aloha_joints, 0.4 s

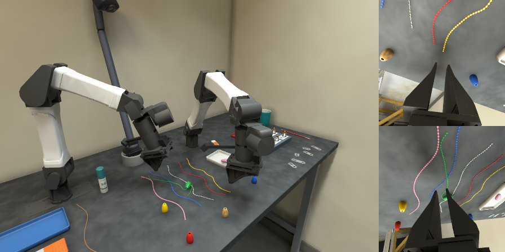R joints 56 3 112 44 88 25, 224 -12 79, 17 31 -93, -54 82 18, 16. L joints 19 36 71 71 94 38, 434 155 60, 6 5 -100, -33 94 3, 18. Camera 786 -318 476, -72 60 -36, 64 76 -2
[0.330, 0.622, 1.239, 1.241, 1.635, 0.664, 0.24, 0.982, 0.050, 1.952, 0.775, 1.542, 0.439, 0.21]

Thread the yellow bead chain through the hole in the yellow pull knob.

[0.310, 0.657, 1.214, 1.263, 1.597, 0.584, 0.24, 0.732, 0.284, 1.672, 1.013, 1.492, 0.799, 0.48]
